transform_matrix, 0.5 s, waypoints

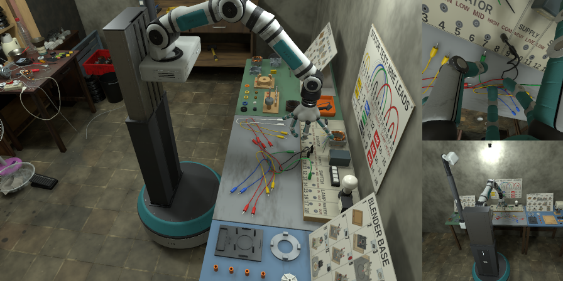R 678 -159 131, -5 -5 -100, -48 -87 7, 36, tips 0 -26 146, 113 -37 129, 15 21 147, -15 21 147, -111 -36 131. Base. Camera 557 -1238 1017, -19 73 -66, 98 20 -7
matrix: 0.874 -0.483 -0.050 0.678 -0.485 -0.873 -0.052 -0.159 -0.018 0.070 -0.997 0.131; gripper: 0.036; thumb: 0.000 -0.026 0.146; index: 0.113 -0.037 0.129; middle: 0.015 0.021 0.147; ring: -0.015 0.021 0.147; little: -0.111 -0.036 0.131
base: 0.000 0.000 0.000

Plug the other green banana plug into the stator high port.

matrix: 0.437 -0.897 0.062 0.663 -0.899 -0.438 -0.001 -0.151 0.028 -0.055 -0.998 0.114; thumb: 0.000 -0.025 0.146; middle: 0.015 0.021 0.146; ring: -0.015 0.021 0.146; little: -0.114 -0.037 0.128
